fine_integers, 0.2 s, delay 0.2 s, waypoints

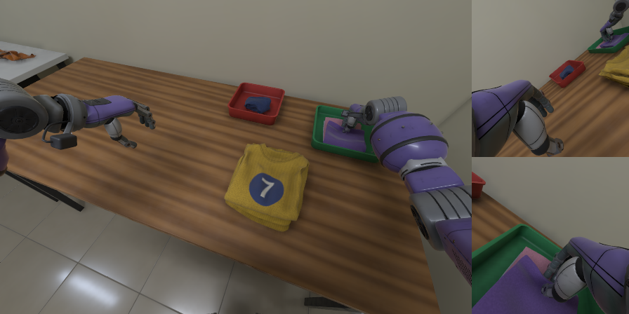R 690 -419 28, 14 -5 -99, 93 -33 15, 9, tips 15 34 124, 21 59 125, 4 58 126, -13 59 121. L 503 240 178, 19 -12 -97, -84 49 -23, 49, tips 15 -15 124, 21 -79 125, 3 -80 126, -13 -80 122. Base. Head 0 52. Camera 168 0 505, 62 0 -78, 0 -100 0
68965,-41892,2793,24614,17405,1334,928,1530,3408,12424,2098,5880,12549,413,5792,12551,-1267,5852,12134,50250,24033,17761,-15036,26138,-3005,4932,1451,-1498,12425,2093,-7905,12542,349,-7956,12567,-1277,-7975,12180,0,0,0,-5,9022

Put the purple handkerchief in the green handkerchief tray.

68833,-41836,2830,24618,17403,1390,0,1532,4034,12441,2103,4966,12531,409,4918,12535,-1271,5028,12145,50304,24005,17714,-15088,26114,-2986,4871,1462,-1478,12426,2089,-7871,12544,353,-7915,12564,-1274,-7979,12183,13,-17,1,-20,9022
